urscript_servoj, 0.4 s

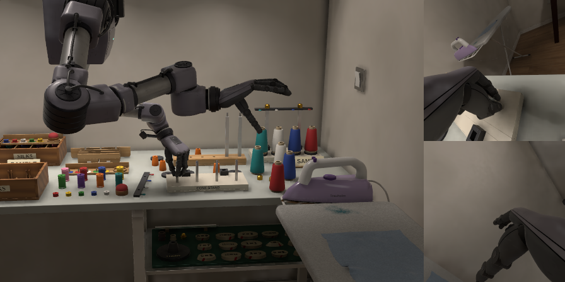R joints -15 57 134 154 44 -111, 506 -353 419, 80 -19 -57, 58 4 81, 96, tips 15 -12 123, 26 105 124, 5 106 125, -16 106 122, -40 102 103. L joints -28 10 113 40 -56 -53, 282 223 63, 5 -5 -100, -70 71 -7, 3, tips 15 -37 124, 21 -54 125, 5 -55 126, -12 -43 55, -28 -41 50. Torso joints 714. Base. Camera 213 -1674 704, 10 96 -26, 99 -10 1
servoj([-0.2587, 0.9962, 2.3414, 2.6808, 0.7707, -1.9419]) # right
rq_move(0) # right
set_thumb([0.015, -0.012, 0.123]) # right
set_index([0.026, 0.105, 0.124]) # right
set_middle([0.005, 0.106, 0.125]) # right
set_ring([-0.016, 0.106, 0.122]) # right
set_little([-0.040, 0.102, 0.103]) # right
servoj([-0.4933, 0.1662, 1.9713, 0.7032, -0.9748, -0.9190]) # left
rq_move(247) # left
set_thumb([0.015, -0.037, 0.124]) # left
set_index([0.021, -0.054, 0.125]) # left
set_middle([0.005, -0.055, 0.126]) # left
set_ring([-0.012, -0.043, 0.055]) # left
set_little([-0.028, -0.041, 0.050]) # left
set_torso([0.714])
set_base([0.000, 0.000, 0.0000])

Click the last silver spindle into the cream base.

servoj([-0.2587, 0.9941, 2.3408, 2.6800, 0.7696, -1.9434]) # right
servoj([-0.5260, 0.1984, 2.1153, 0.6753, -1.0486, -0.8167]) # left
rq_move(204) # left
set_thumb([0.015, -0.027, 0.124]) # left
set_index([0.022, -0.065, 0.125]) # left
set_middle([0.005, -0.066, 0.125]) # left
set_ring([-0.012, -0.042, 0.059]) # left
set_little([-0.028, -0.040, 0.053]) # left
set_base([0.000, 0.000, 0.0001])
